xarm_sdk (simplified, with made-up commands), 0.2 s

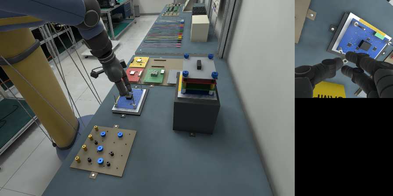R 504 -449 130, 21 21 -95, -12 97 19, 0, tips 0 -12 175, 15 12 178, -15 5 176. Base. Camera 570 -1029 538, 3 78 -62, 99 -10 -7
arm.set_servo_cartesian([503.7, -448.6, 129.9, 168.7, 13.3, -175.4])
arm.set_gripper_position(0)
arm.move_thumb(0.0, -12.4, 175.5)
arm.move_index(15.2, 11.9, 177.9)
arm.move_middle(-15.2, 5.4, 176.0)
base.move(0.0, 0.0, 0.0)

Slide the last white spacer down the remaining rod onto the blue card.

arm.set_servo_cartesian([530.8, -399.6, 129.4, 167.7, 12.6, -176.1])
arm.set_gripper_position(2)
arm.move_thumb(0.0, -8.7, 173.7)
arm.move_index(15.2, 5.1, 175.1)
arm.move_middle(-15.2, 5.3, 176.0)
